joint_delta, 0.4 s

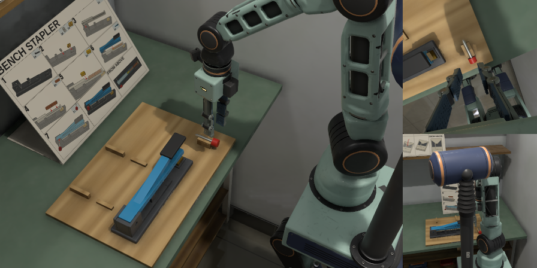R joints -27 5 -31 129 3 47 3, 368 -18 967, 0 0 -100, -16 -99 0, 36. Torso joints 329. Camera -35 766 1909, 33 -58 -74, -87 -49 0

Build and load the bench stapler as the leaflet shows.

R532542509525532439350500
